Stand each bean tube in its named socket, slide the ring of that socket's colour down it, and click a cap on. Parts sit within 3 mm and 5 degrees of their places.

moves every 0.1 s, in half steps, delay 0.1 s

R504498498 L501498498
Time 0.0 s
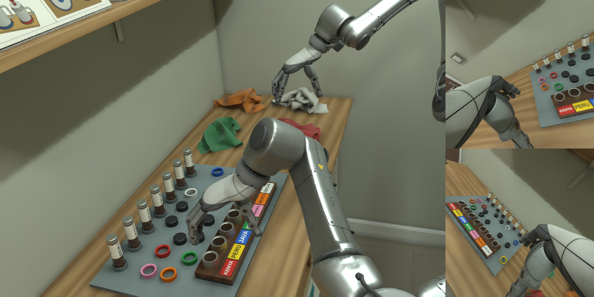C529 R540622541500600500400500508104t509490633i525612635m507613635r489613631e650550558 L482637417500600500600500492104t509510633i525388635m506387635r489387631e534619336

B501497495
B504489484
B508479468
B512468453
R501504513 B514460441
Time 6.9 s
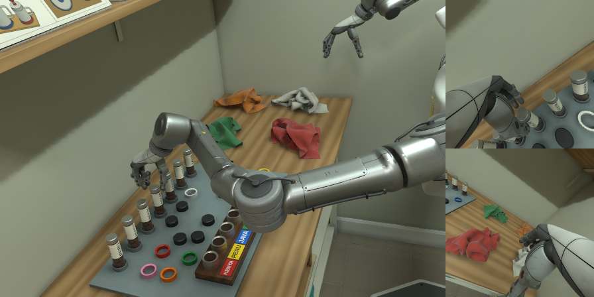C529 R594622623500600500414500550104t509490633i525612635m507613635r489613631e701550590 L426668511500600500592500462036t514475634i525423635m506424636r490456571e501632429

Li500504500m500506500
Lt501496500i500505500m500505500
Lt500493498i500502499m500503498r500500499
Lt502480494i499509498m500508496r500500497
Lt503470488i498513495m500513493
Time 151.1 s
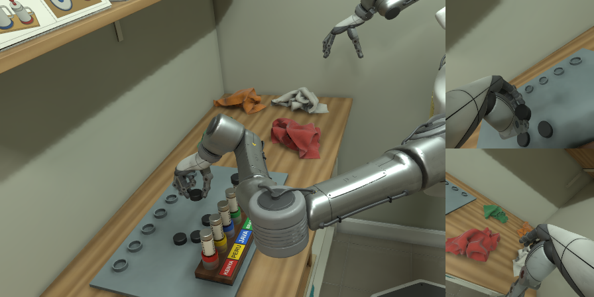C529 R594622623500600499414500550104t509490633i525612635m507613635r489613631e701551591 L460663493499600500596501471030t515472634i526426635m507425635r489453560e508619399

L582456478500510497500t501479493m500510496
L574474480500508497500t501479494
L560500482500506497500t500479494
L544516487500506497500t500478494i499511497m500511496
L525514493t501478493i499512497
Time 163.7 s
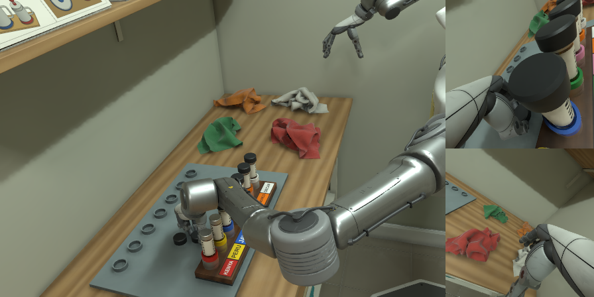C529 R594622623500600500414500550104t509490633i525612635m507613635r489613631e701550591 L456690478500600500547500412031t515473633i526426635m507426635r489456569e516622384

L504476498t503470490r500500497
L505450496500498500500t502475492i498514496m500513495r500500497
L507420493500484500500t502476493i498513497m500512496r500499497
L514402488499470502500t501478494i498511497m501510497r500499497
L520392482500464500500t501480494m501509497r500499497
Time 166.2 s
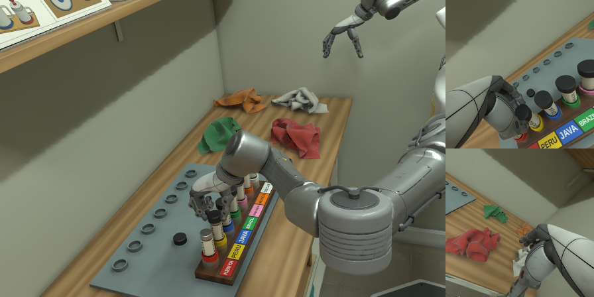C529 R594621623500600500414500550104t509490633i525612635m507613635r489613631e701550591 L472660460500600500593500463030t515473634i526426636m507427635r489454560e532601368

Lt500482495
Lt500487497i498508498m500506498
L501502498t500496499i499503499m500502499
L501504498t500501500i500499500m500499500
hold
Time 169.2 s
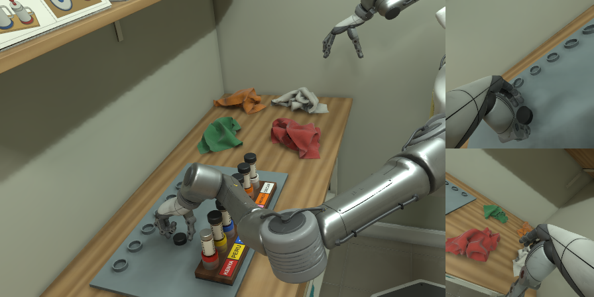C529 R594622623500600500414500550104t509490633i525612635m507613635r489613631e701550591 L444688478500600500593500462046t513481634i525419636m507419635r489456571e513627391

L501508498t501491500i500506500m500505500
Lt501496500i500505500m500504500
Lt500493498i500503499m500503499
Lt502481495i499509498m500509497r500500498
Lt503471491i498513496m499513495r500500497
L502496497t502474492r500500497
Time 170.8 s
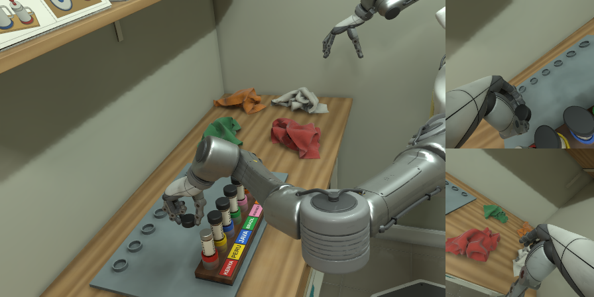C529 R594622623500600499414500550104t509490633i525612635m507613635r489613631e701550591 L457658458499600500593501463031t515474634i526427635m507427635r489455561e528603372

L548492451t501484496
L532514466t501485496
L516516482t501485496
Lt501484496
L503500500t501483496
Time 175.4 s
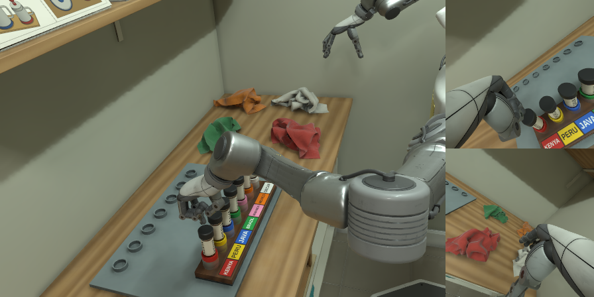C529 R594621623500600500414500550104t509490633i525612635m507613635r489613631e701550591 L467652447500600500593500462000t523449588i518445636m507453585r489457576e541592363

L501506498t500502499i500503499
L500518497t500502499
L500526497
L501528498
L503526500
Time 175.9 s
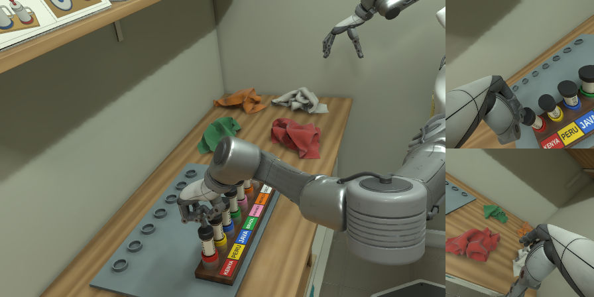C529 R594622623500600500414500550104t509490633i525612635m507613635r489613631e701550591 L466656446500600500593500462000t523452587i519449634m507453581r489457571e540593363

L503530500
L504532498
hold
hold
hold
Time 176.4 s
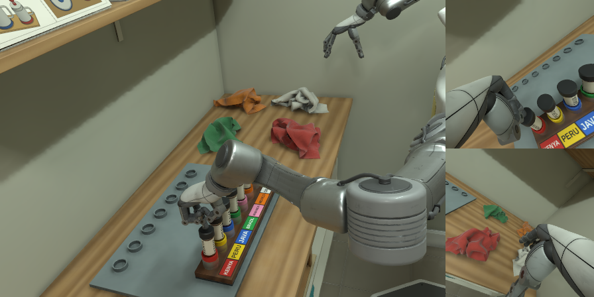C529 R594622623500600499414500550104t509490633i525612635m507613635r489613631e700550591 L466657447498600501593502462000t522453587i519452633m507453581r489457571e540594363

hold
L504510495
L506490499i499495502
L514482522i499495502
L525480548
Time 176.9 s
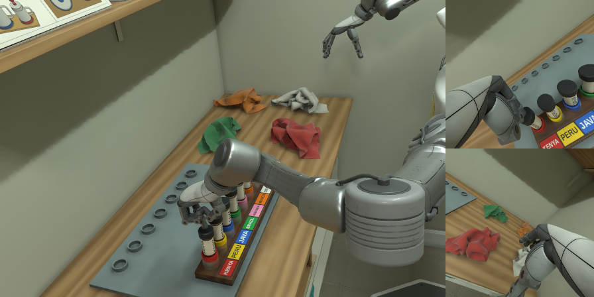C529 R593622623500600500414500550104t509490633i525612635m507613635r489613631e700551591 L467655449500600500593500463000t522452587i518448635m507453581r489457571e539594364

L530490561i500499500
L525506560i500501500
L516520539
L508528513
L504526498
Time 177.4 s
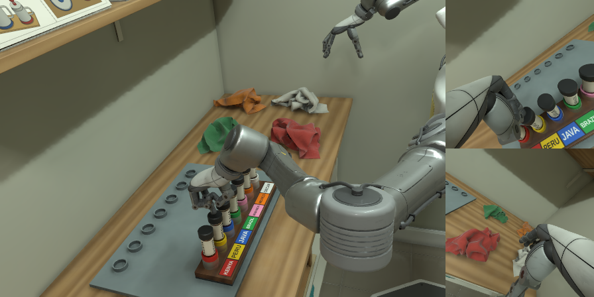C529 R594622623500600500414500550104t509490633i525612635m507613635r489613631e701550591 L472656460499600500593501463000t522452587i519450634m507453581r489457571e532600368

L504532495
L502532497
hold
hold
L506532495i499495502
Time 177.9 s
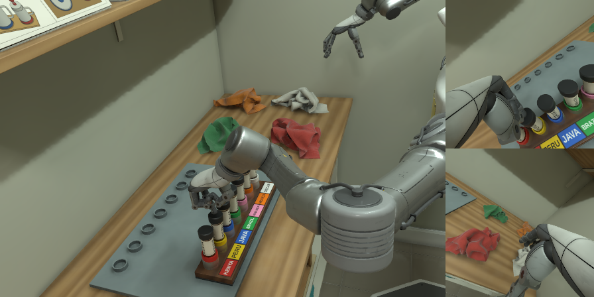C529 R594622623500600499414500550104t509490633i525612635m507613635r489613631e700550591 L471657460498600501593502463000t522452587i519453633m507453581r489457571e532601368

L506528495i499494502
L506510495i499493502
L506490499i499493502
L514482522e486498512
L522480548e468510527
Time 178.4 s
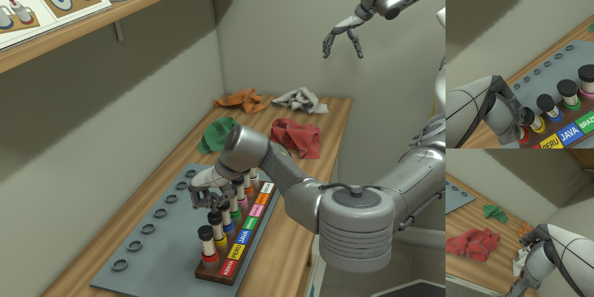C529 R593622623500600499414500550104t509490633i525612635m507613635r489613631e700551591 L472656461500600500593500463000t522453587i519449634m507453581r489457571e532600368

L527492562i499497501
L527506559i500498501
L517520537i500499500
L506526512i500501500
L501528498i500501500
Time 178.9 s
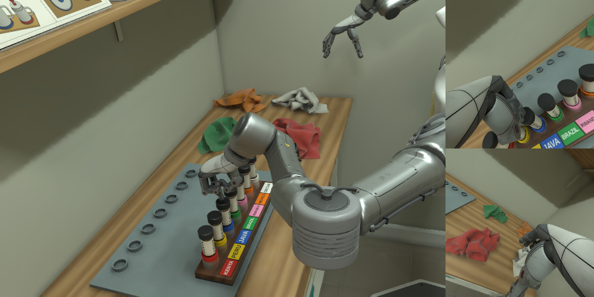C529 R594622623500600500414500550104t509490633i525612635m507613635r489613631e701550591 L477656474499600500593501463000t522452587i519450634m507453581r489457571e523606376

L504532495i499497501
L504532495
L502532494i499497501
Li499493502
hold
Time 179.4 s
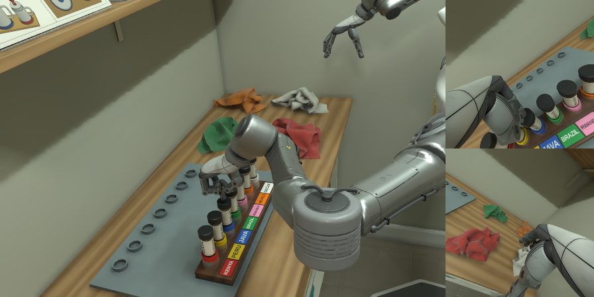C529 R594622623500600499414500550104t509490633i525612635m507613635r489613631e700550591 L477657474498600501593502463000t522453587i519453633m507453581r489457571e523607376

L503528492i499492503
L503508492i498491503
L504490498
L512482521i499494502
L522480548i500499500
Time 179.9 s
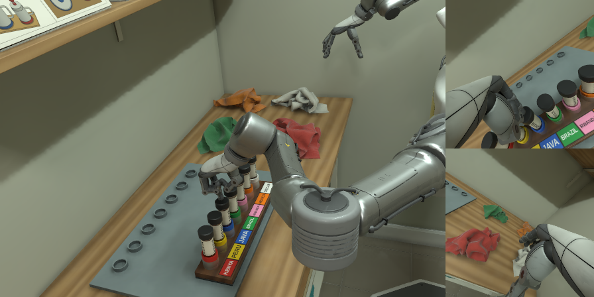C529 R593622623500600499414500550104t509490633i525612635m507613635r489613631e700550591 L477656474500600500593500463000t522452587i518444636m507453581r489457571e523606376

L528492560i501503499
L527508559i501504499
L517522537e475518534
L508528513e490514517
L504526498
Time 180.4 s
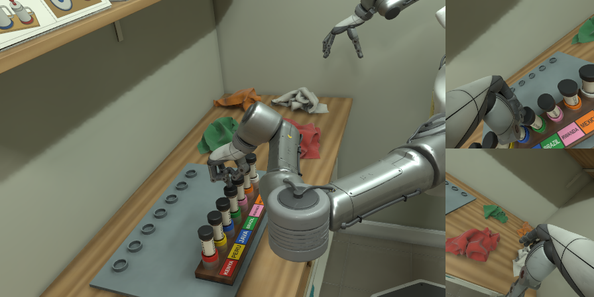C529 R594622623500600499414500550104t509490633i525612635m507613635r489613631e701550591 L482656487499600500593501463000t522452587i519449634m507453581r489457571e514611387

L504532495i499498501
L501532496
L501532496
Li499497501
Li499494502
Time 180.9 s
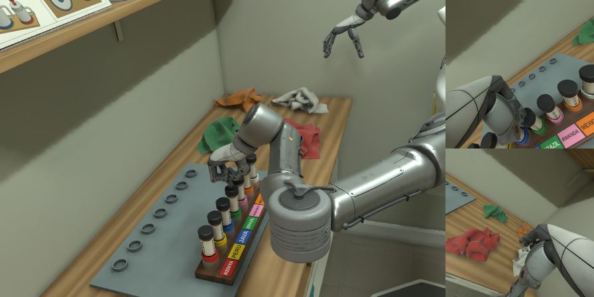C529 R594622623500600499414500550104t509490633i525612635m507613635r489613631e700550591 L482657487498600501593502463000t522453587i519453633m507453581r489457571e514612387

L505528494i498493502
L505508494i498492503
L506490499i498491503
L511482523i499494502
L520480547
L528492560i500503499
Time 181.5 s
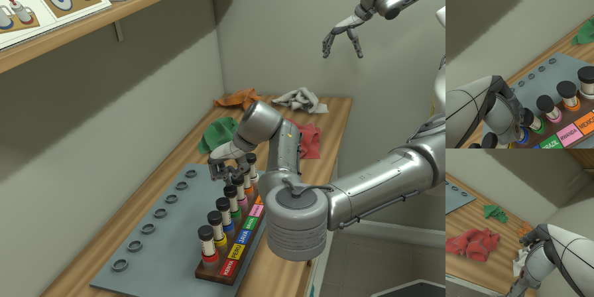C529 R593622623500600500414500550104t509490633i525612635m507613635r489613631e700550591 L483655489500600500593500463000t522452587i518444636m507453581r489457571e513612390

L528508560
L517522537i501503499
L506528512
L502528497
L502532494i499497501
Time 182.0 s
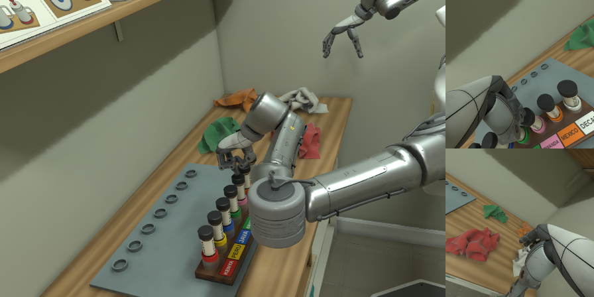C529 R594621623500600500414500550104t509490633i525612635m507613635r489613631e701550591 L488656501499600501593501463000t522452587i519451633m507453581r489457571e507617401

L502532494
L502532494
Li499495502
Li499494502
L505528494i499493503
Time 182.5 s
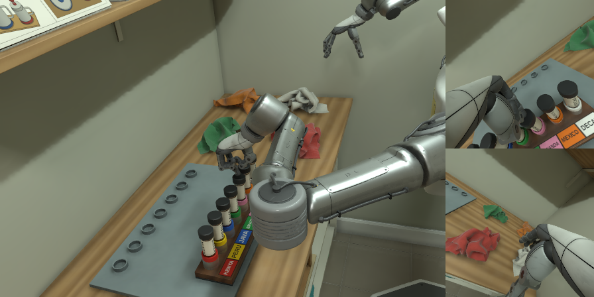C529 R594622623500600499414500550104t509490633i525612635m507613635r489613631e700550591 L488657501498600501593502463000t522452587i519453633m507453581r489457571e507617401

L505508494e497494500
L504490498i499495502e496486505
L512482521i499494502e489490529
L522480545i499497501e480496555
L528494560i500501500
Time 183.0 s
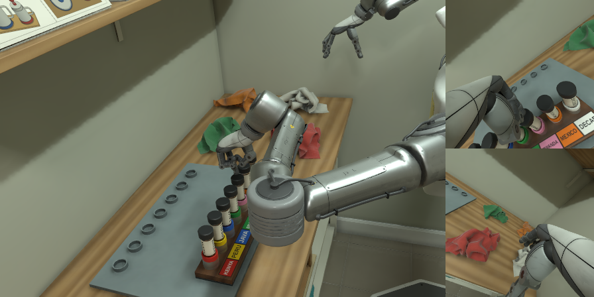C529 R593622623500600500414500550104t509490633i525612635m507613635r489613631e700550591 L489655503500600500593500463000t522452587i518447635m507453581r489457571e506615404

L527506559
L517520537i500502499
L506528512
L502526497
L502532494
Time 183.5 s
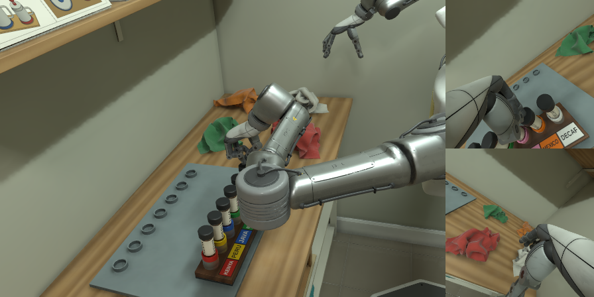C529 R594622623500600499414500550104t509490633i525612635m507613635r489613631e701550591 L494656514499600500593501463000t522452587i519452633m507453581r489457571e502618416

hold
L501530496i499494503
L502530494i499492503
Li498491504
L505526494i498489504
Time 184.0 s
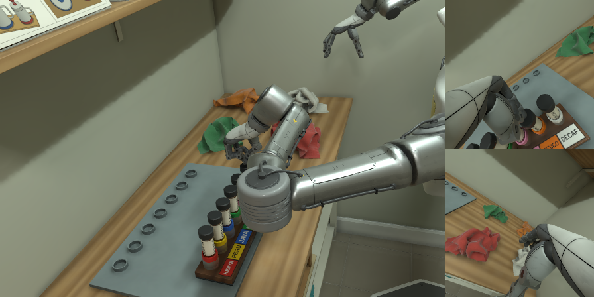C529 R594622623500600499414500550104t509490633i525612635m507613635r489613631e700550591 L493657514499600501593501463000t522452587i520456631m507453581r489457571e502619416

L505508494i498488504
L506488499i498488504
L512480521i498489504
L522480545i499496501
L528494560i500502500e488496571
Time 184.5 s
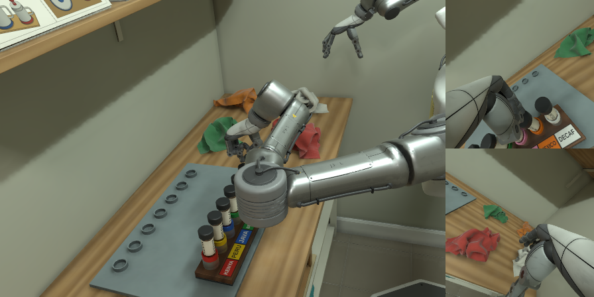C529 R593622623500600500414500550104t509490633i525612635m507613635r489613631e701551591 L495655517500600500593500463000t522452587i518443636m507453581r489457571e502618419

L527508559i501504499e492508566
L517520535i501505499e496516539
L506528509
L501528496
L502532494
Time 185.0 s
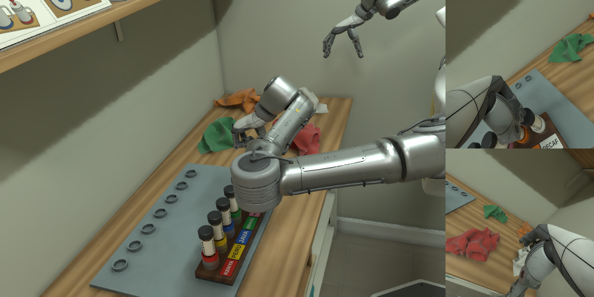C529 R594621623500600499414500550104t509490633i525612635m507613635r489613631e701550591 L499657528499600501593501463000t522452587i519451634m507453581r489457571e500619432

L501532496i499497501
Li499496501
Li499495502
Li499496502
L503526492i498492503
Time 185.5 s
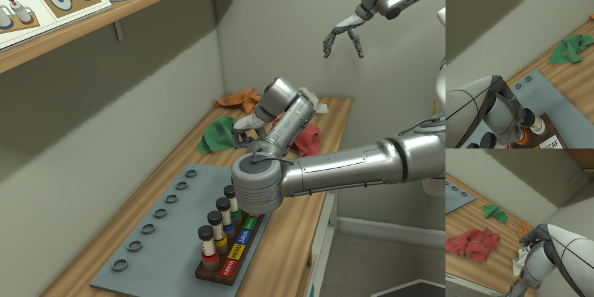C529 R594622623500600499414500550104t509490633i525612635m507613635r489613631e700550591 L499657528499600502593502463000t522453587i519452633m507453581r489457571e500620432

L504508495i499493502
L502482494i498492503
L501446478
L501414458i500500501
L500404438i501503499e507438446
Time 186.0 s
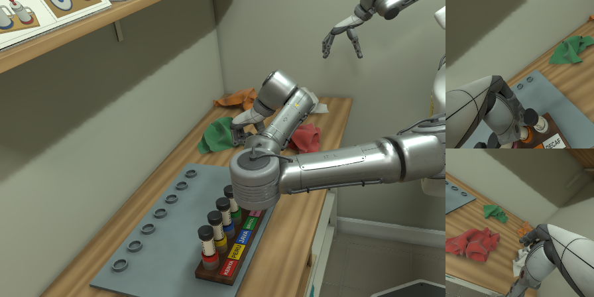C529 R593622623500600499414501550104t509490633i525612635m507613635r489613631e701551591 L499647524500600500593500463000t522452587i518444636m507453581r489457571e500614429

L499410430i501504499e513438435
L497432439
L496456458
L498478479
hold
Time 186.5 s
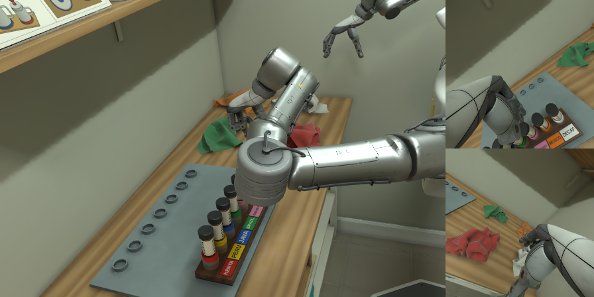C529 R594621623500600500414500550104t509490633i525612635m507613635r489613631e701551591 L498632512500600500593500462000t522452587i519448635m507453581r489457571e503603417

hold
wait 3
L501500496
hold
hold
hold
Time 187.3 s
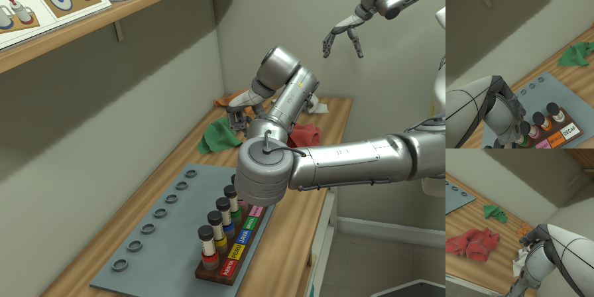C529 R594622623500600500414500550104t509490633i525612635m507613635r489613631e701551591 L498632511500600500593500462000t522452587i519448635m507453581r489457571e503603416

Lt500500502i499497501
Lt498502519i499482504m499499512r500501505
Lt493519541i501467505m499490533r499498528
Lt489543543i502450500m499460549r499477552
Lt489553525i503458497m500444540r499438552
Lt493537507i504477497m501454519r501439530
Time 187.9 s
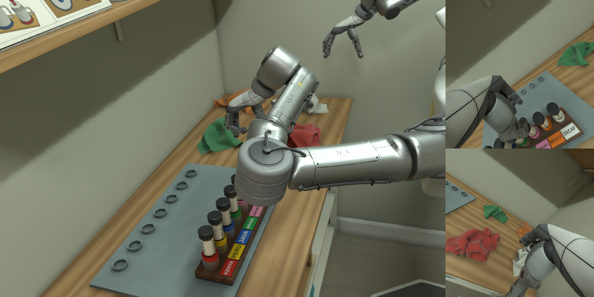C529 R594622623500600499414500550104t509490633i525612635m507613635r489613631e701551591 L498632511500600500593500462046t514481633i520408639m506430626r488446615e503603416

Lt497518499i504486497m501474503r501457507
Lt499507499i504491498m501486500r501481498
hold
hold
hold
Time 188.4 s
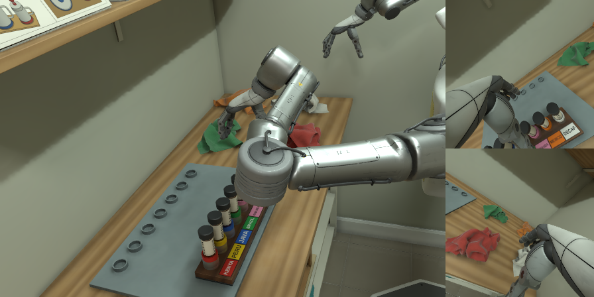C529 R594622623500600499414500550104t509490633i525612635m507613635r489613631e701551591 L498632511500600500593500462104t509510633i525388635m507388635r489387631e503603416

hold
hold
hold
hold
hold
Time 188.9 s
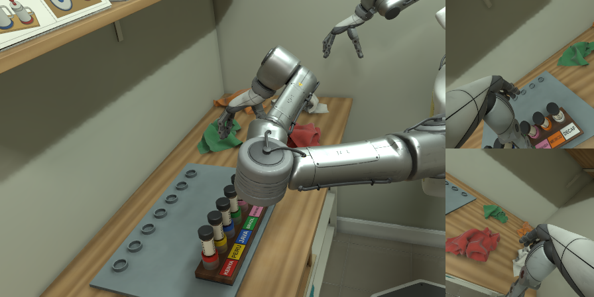C529 R594622623500600499414500550104t509490633i525612635m507613635r489613631e701551591 L498632511500600500593500462104t509510633i525387635m507388635r489387631e503603416

hold
hold
hold
hold
hold
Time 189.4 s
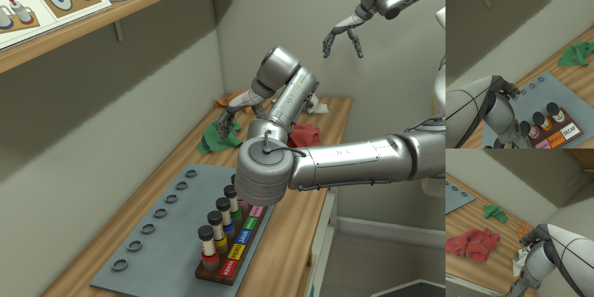C529 R594622623500600499414500550104t509490633i525612635m507613635r489613631e701551591 L498632511500600500593500462104t509510633i525387635m507388635r489387631e503603416

done
